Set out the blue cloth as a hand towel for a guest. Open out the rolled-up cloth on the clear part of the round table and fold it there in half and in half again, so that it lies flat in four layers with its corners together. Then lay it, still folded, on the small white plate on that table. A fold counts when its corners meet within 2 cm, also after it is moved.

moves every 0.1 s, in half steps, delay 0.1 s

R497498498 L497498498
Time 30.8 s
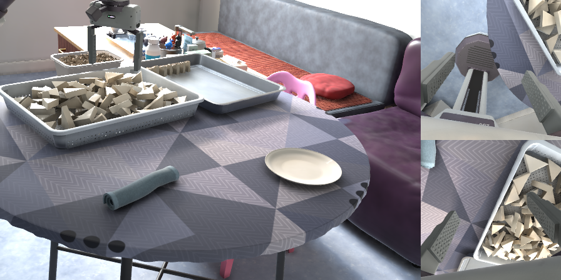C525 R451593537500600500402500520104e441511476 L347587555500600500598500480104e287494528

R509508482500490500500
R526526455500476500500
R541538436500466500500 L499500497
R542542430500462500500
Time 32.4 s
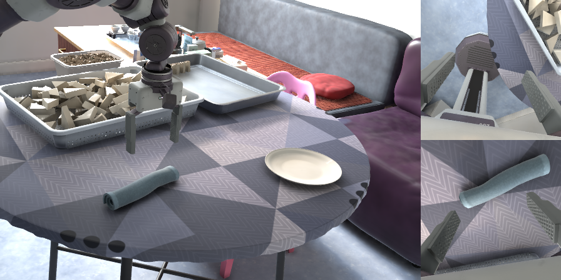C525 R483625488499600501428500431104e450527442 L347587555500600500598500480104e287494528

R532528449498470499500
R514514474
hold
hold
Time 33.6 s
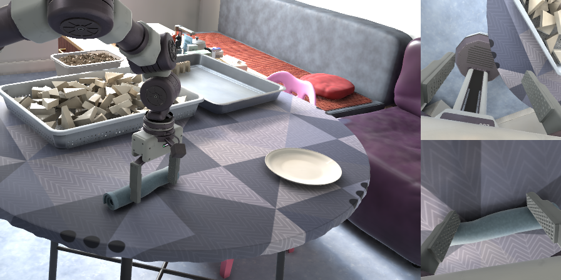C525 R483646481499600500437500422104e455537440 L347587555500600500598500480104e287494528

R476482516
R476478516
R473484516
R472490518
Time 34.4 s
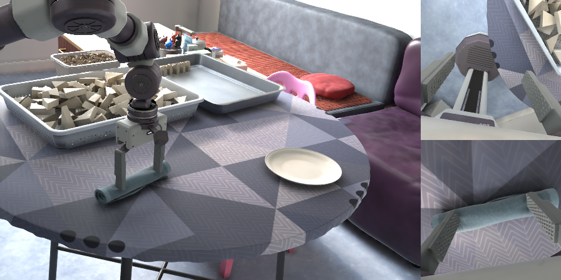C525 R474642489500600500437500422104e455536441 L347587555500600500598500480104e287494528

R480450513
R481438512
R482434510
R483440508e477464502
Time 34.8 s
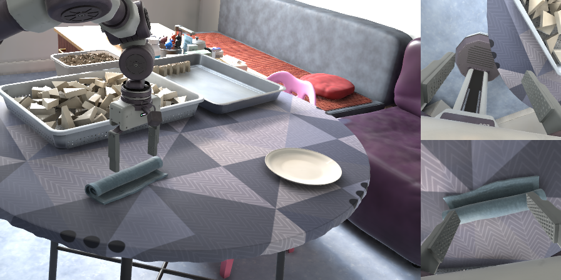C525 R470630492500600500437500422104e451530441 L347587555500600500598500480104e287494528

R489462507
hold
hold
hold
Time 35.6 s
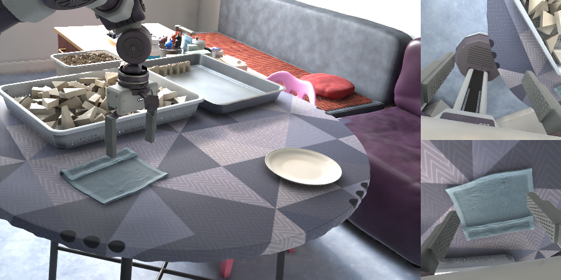C525 R469626493500600500437500422104e449527441 L347587555500600500598500480104e287494528

hold
R497496498
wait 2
R496502500
R484522511
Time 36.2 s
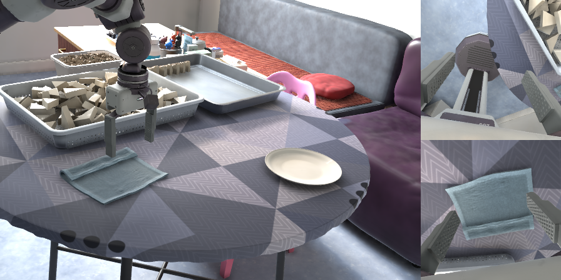C525 R468625493500600500437500422104e449526441 L347587555500600500598500480104e287494528

R472544522
R465558530500502500500
R464558531
R462558530501504498500
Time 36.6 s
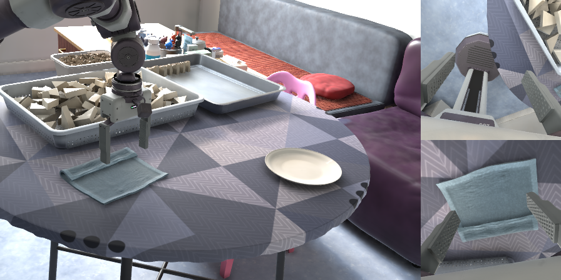C525 R463635497500600500437499423104e455534446 L347587555500600500598500480104e287494528

R460556529
R462548530
R463538529
R464524527
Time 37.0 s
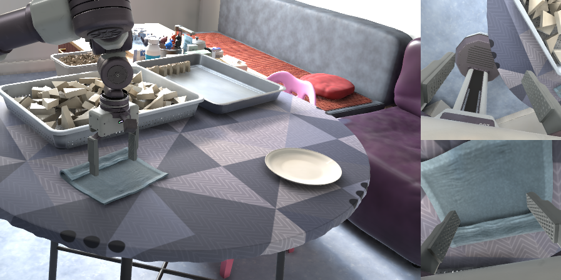C525 R456646504500600500436500423104e462544453 L347587555500600500598500480104e287494528

R464512527
R465502525
R465498525e509514534
R468498525e502492542
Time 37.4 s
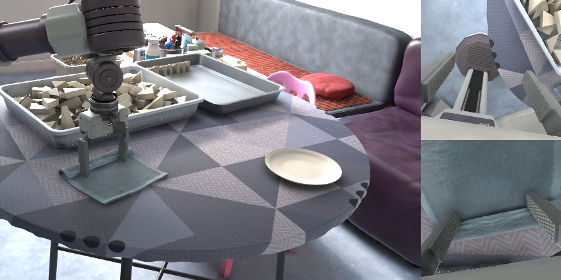C525 R449648510500600500436500423104e465550460 L347587555500600500598500480104e287494528

R468496525e499484542
R469490523
R470480521
R473464521
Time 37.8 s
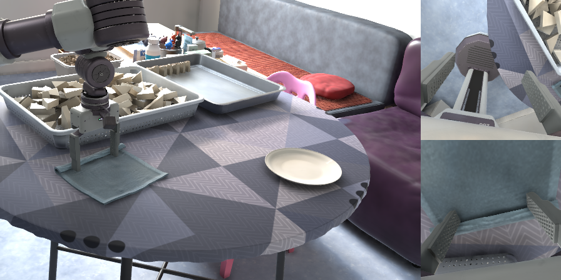C525 R443647515501600500436500423104e464546468 L347587555500600500598500480104e287494527

R480448516500500500493
R507432504
R538424493501500503479
R570438483e482468442
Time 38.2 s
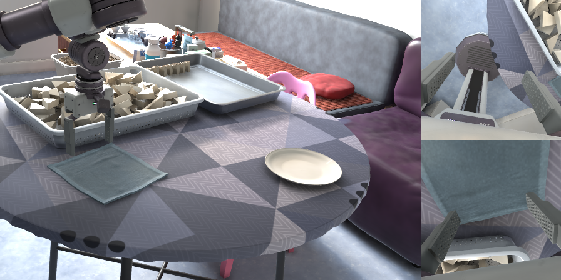C525 R442636517501600500436500423096e461538464 L346587555500600500598500480104e287494527

R589460478500500500479e484472454
R600474476e488484466
R594482479e494496475
R560490483
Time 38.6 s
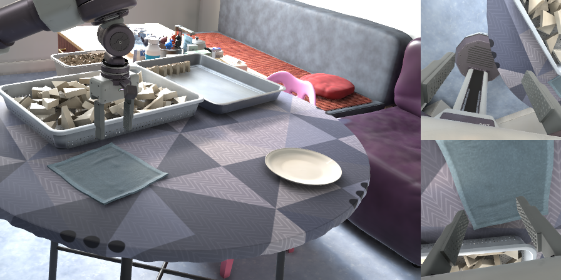C525 R460628513499600500436500423070e458534456 L347587555500600500598500480104e287494528

R525494490
R502498497
hold
hold
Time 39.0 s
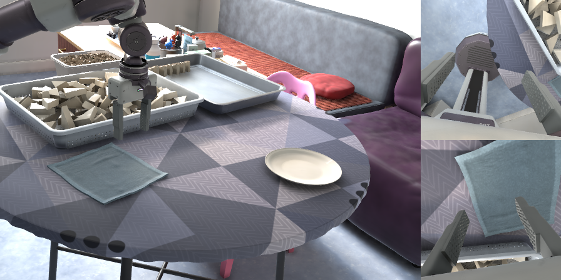C525 R466627512500600500436500423070e458534456 L347587555500600500598500480104e287494528

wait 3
R498498499
hold
hold
R500524514500500500489
R504550531500500500478
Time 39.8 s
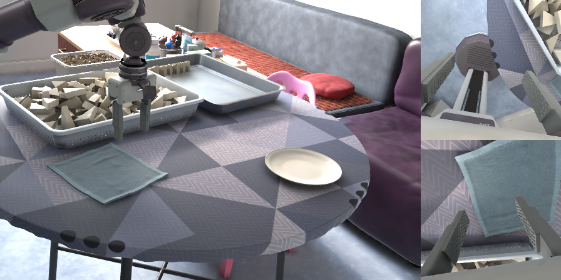C525 R466628512500600500436500423070e458535457 L347587555500600500598500480104e287494528

R506566539
R506564539500502500473
R504562538
R504558535503500499500
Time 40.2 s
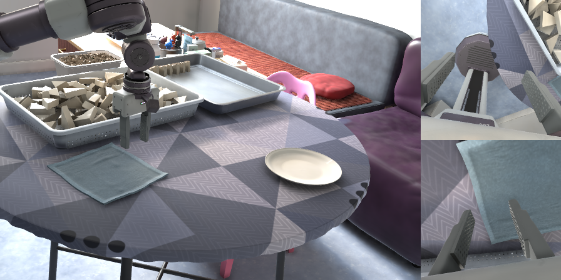C525 R468641520499600499435499424043e463543468 L347587555500600500598500480104e287494528

R502548523
R500534507
R498524499
R498520499501500498493
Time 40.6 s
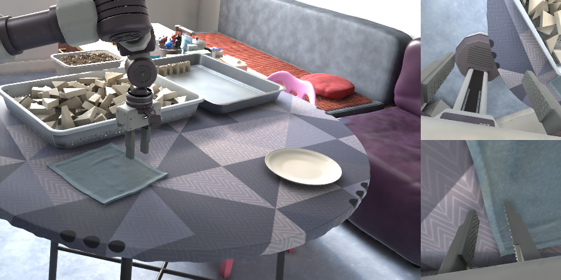C525 R468651524500600500435500424037e464547472 L347587555500600500598500480104e287494528

R495514497
R493506493500500500485
R491502492
R494502491500500500490
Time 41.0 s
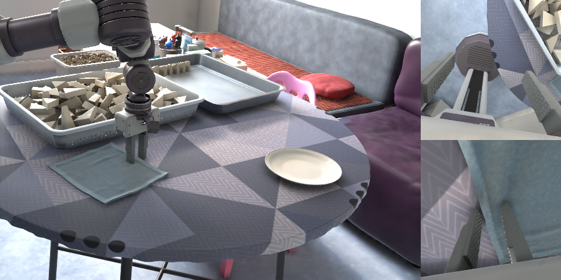C525 R468653524500600500435500424022e465549472 L347587555500600500598500480104e287494528

R492502490
R492502490500500500491
R492502490
R492502490
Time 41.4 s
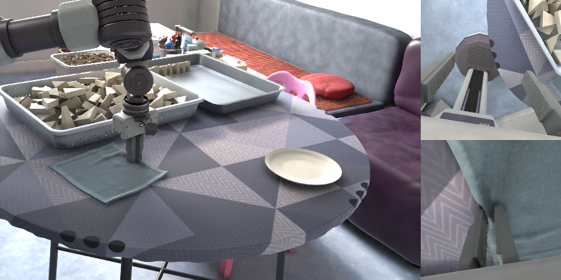C525 R466654522500600500435500424008e465549471 L347587555500600500598500480104e287494528

hold
hold
hold
R497500498500500500495
hold
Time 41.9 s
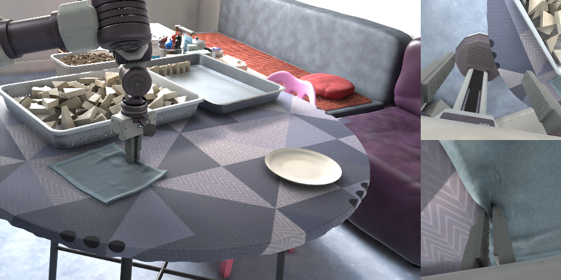C525 R466654522500600500435500424008e465550470 L347587555500600500598500480104e287494528

hold
hold
R498500499
hold
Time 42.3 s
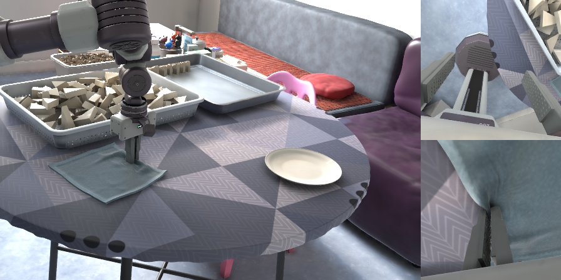C525 R466654521500600500435500424004e465550470 L347587555500600500598500480104e287494528

R496490495
R492472490
R486460484
R482454479
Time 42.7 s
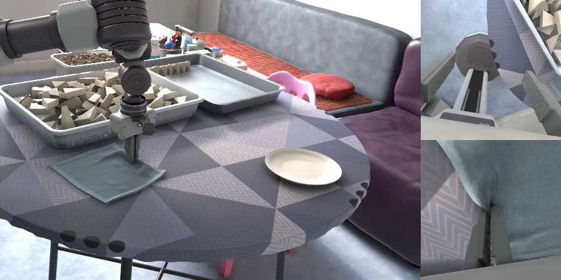C525 R465651520500600500435500424004e465548467 L347587555500600500598500480104e287494528

R479458473
R477462469
R473470464
R469474459
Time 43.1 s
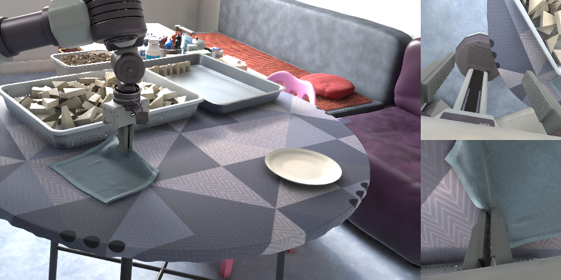C525 R461643515500600500435500424004e463543460 L347587555500600500598500480104e287494528

R466482457
R464488456
R464496456
R464504456
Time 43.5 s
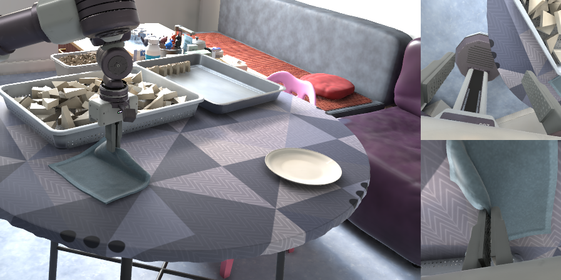C525 R454640507500600500435500424004e460540453 L347587555500600500598500480104e287494528

R466510460
R470516462
R474522467
R478526472
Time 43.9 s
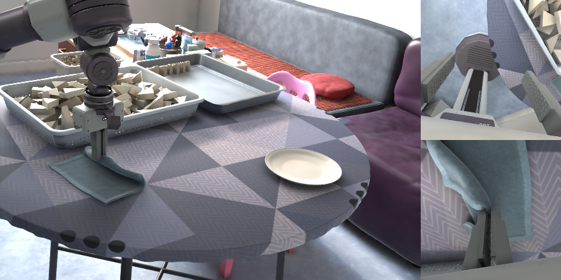C525 R448643499500600500435500424004e459539449 L347587555500600500598500480104e287494528

R482530479
R488534485
R493528493
R495514497
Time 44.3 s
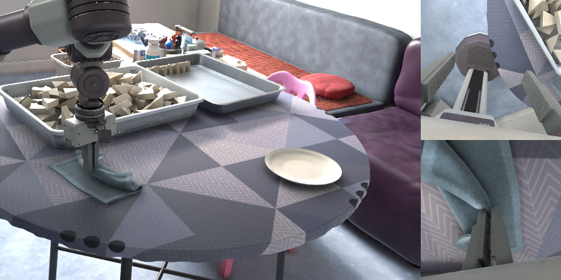C525 R445650495500600500435500424004e460543449 L347587555500600500598500480104e287494528

R497502498501500498510
R497496498
R498494499500500500517
R500494500
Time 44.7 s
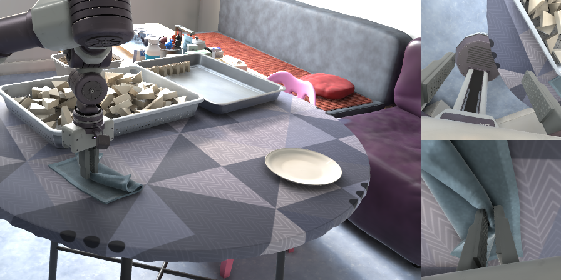C525 R445651495500600500435500424016e460543449 L347587555500600500598500480104e287494528

R499486497500500500511
R494472494
R494456494500492500500
R495448497500476500500
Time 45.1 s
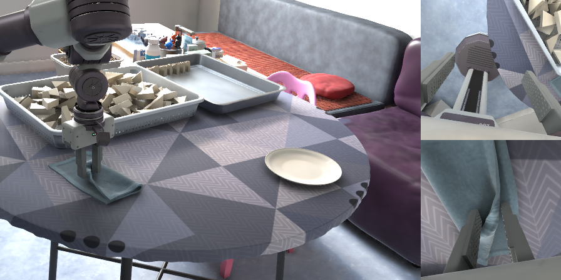C525 R444647495500600500436500423030e458539447 L347587555500600500598500480104e287494528

R498450499500464500500
R501458503500460500500
R504468505500460500500
R505478508500460500500
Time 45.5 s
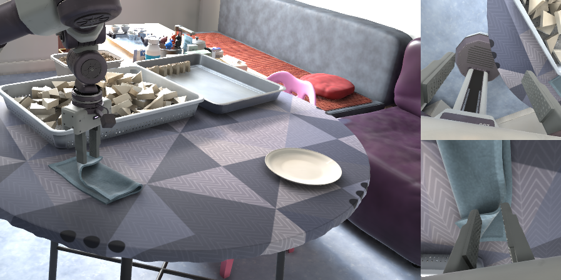C525 R445638495500600500456500410030e454533445 L347587555500600500598500480104e287494528

R505484508500460500500
R504486509500460500500
R505488508500460500500
R506488509500460500500
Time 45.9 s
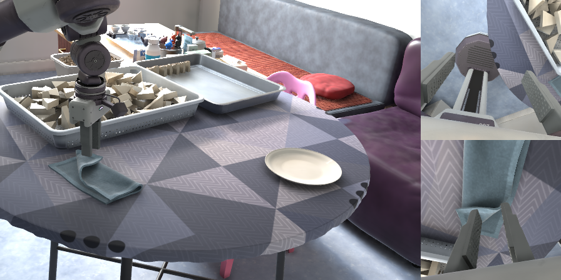C525 R446635497500600500483500401030e454532445 L347587555500600500598500480104e287494528

R506488509500460500500
R504488509500460500500
R504488509500462500500
R505488508500462500500
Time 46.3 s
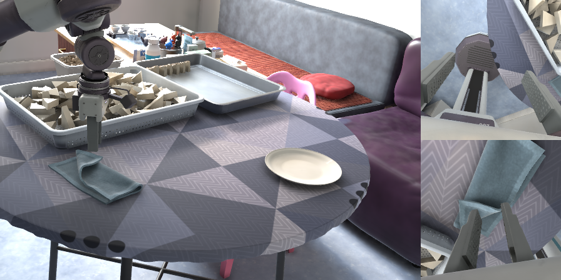C525 R447633499500600500512500401030e454532446 L347587555500600500598500480104e287494528

R506488509501460498500
R506488509501460498500
R504488509500460500500
R504488509500460500500
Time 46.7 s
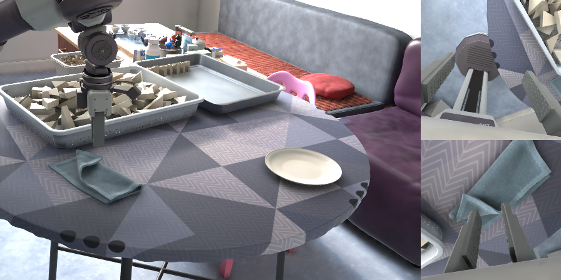C525 R449630501500600500539500408030e454532447 L347587555500600500598500480104e287494528

R505488508500460500500
R506488509500460500500
R505488508500460500500e497492508
R504488509500460500500e497490508
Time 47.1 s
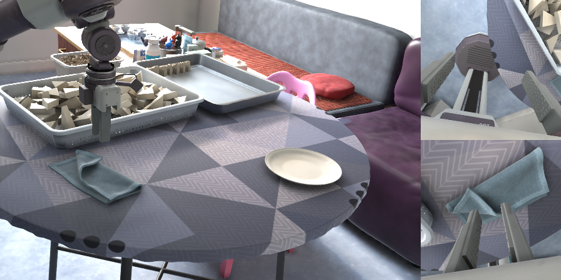C525 R450628503500600500564500423030e454531448 L347587555500600500598500480104e287494528

R503490507500470500500
R501494503500484500500
hold
hold
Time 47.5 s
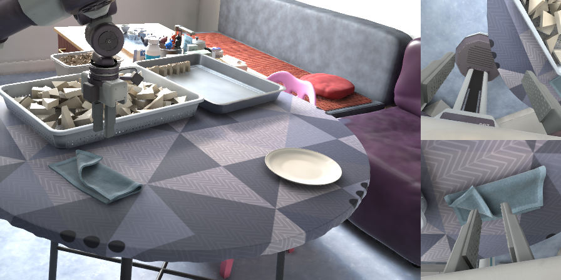C525 R451627504500600499577500436030e454530449 L347587555500600500598500480104e287494528

hold
R498498499
R501514498500494500490
R508544498500480500500
R514568497500468500481
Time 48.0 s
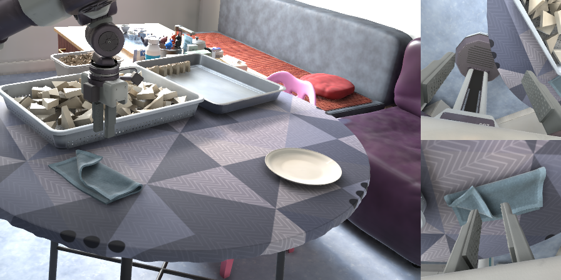C525 R451629504500600499578500438027e455532450 L346587555500600500598500480104e287494528

R517578496501462498500
R509574496503470499500
R494566498
R477548502
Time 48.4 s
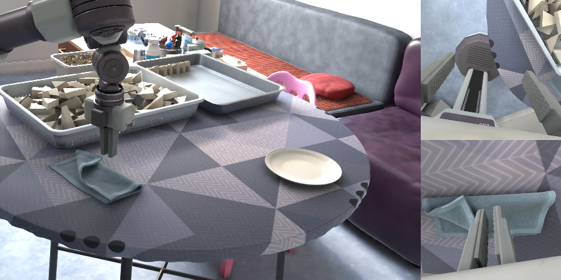C525 R454645504499600500590501457010e461543453 L347587555500600500598500480104e287494528

R461524506
R451508507500500500500
R447502505499500502500
R447504505498500503500
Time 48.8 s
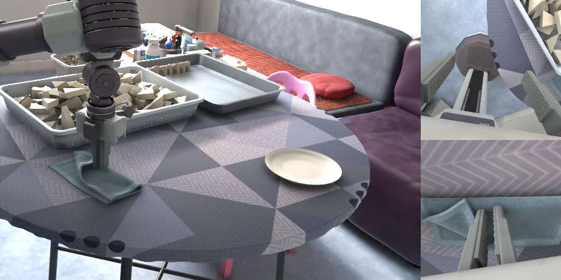C525 R447650505499600500590501457010e464549456 L347587555500600500598500480104e287494528

R446504504497500508500e510526525
R446504504497500512500e506508525
R445500505495500516500e503498528
R444498507495500516500
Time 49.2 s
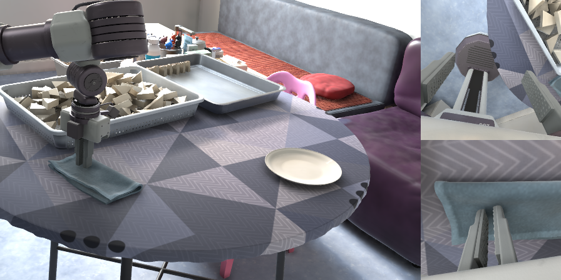C525 R436651506493600498590505457010e465552462 L347587555500600500598500480104e287494528

R444496507495500516500
R446496506497500517500
R451494507498500515500
R456480506497500512500
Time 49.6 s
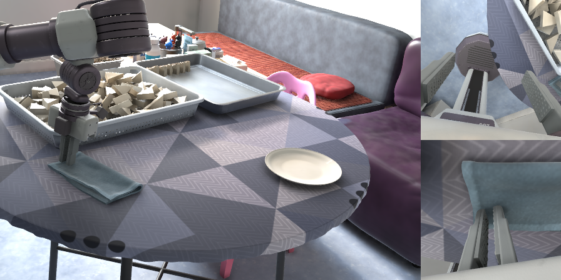C525 R425651508482598494589514457010e466553467 L347587555500600500598500480104e287494528

R467458503497500508500
R492440502499504502506
R525436494500510493500
R553440491501516487510
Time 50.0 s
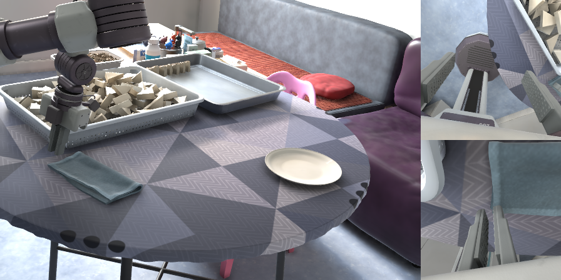C525 R421642509479597494588516455014e464546464 L347587555500600500598500480104e287494528

R569448489502518482500e479454451
R577456487502518482505e470440457
R582462486502518482500e471450460
R582468486503518483504e476468459
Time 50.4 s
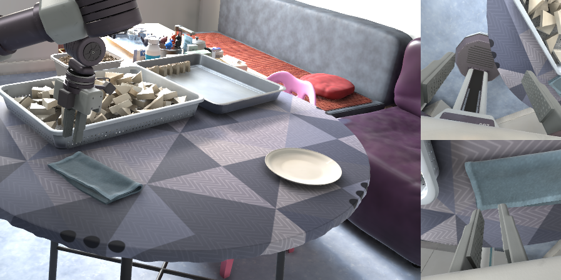C525 R436632507489599497583507444026e459537454 L347587555500600500598500480104e287494528

R584472487505518482500
R567478488502514485500
R533486493501508491500
hold
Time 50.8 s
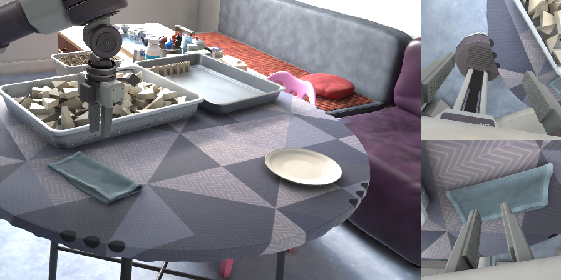C525 R451627504499600500576501435029e456533448 L347587555500600500598500480104e287494528

hold
hold
R484532485500496500508
R468566473500494500516
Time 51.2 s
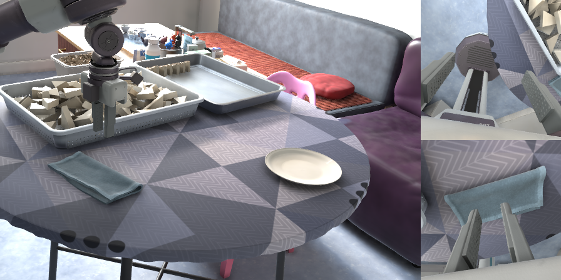C525 R451627504500600500576500435029e456534448 L347587555500600500598500480104e287494528

R459584464500492500500
R462580467500492500500
R473570478
R486556491
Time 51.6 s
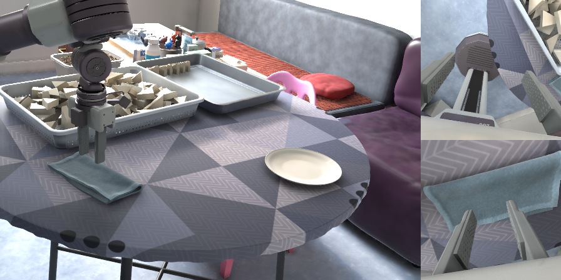C525 R444644498500600499579500439045e461544449 L347587555500600500598500480104e287494528

R495542497
R499532497500500500493
R499518497
R498508499501500498490
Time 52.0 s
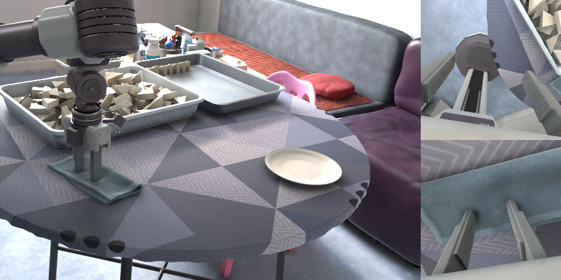C525 R443652497500600499580500439042e463549451 L347587555500600500598500480104e287494528

R498508499500500500490
R498506499500500500490
R498508499
R498506499500500500490
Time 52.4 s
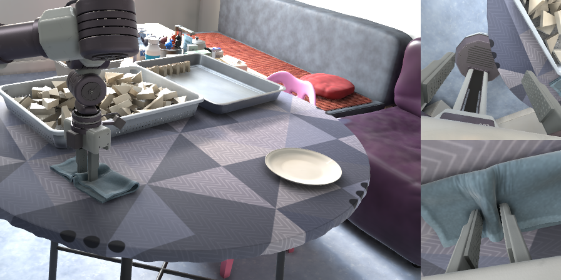C525 R443653497500600500579500439025e463550451 L347587555500600500598500480104e287494528

R498508499
R498508499500500500490
hold
R498508499502500501494
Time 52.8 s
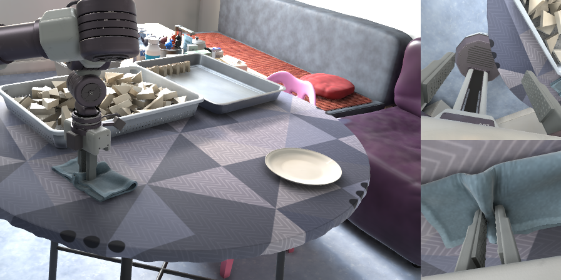C525 R443654497500600500579500439012e463550451 L347587555500600500598500480104e287494528

R498506499502500501494
R498506499500500500495
R498506499500500500495
R498502499
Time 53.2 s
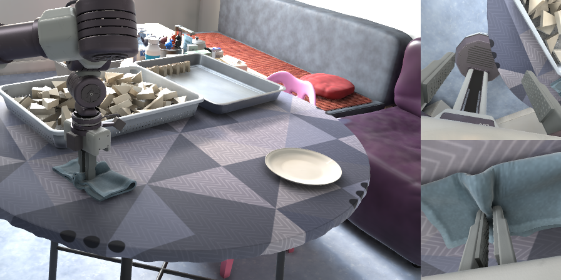C525 R443654497500600500579500439008e463550451 L346587555500600500598500480104e288494528

R498486499
R497466501
R496444500503500507500
R493428500510500514500
